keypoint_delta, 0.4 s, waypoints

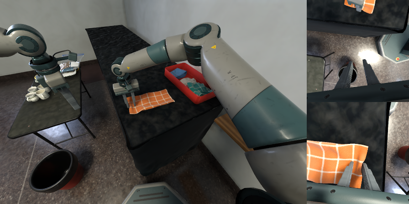R -137 509 468, 4 100 1, -95 4 -31, 30. L -351 361 337, 0 100 0, 67 0 -74, 34. Base. Head -6 46. Camera 523, 0 72 70, 100 0 0

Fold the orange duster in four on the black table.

R507503503492500496512500503 L500500500 B500500500
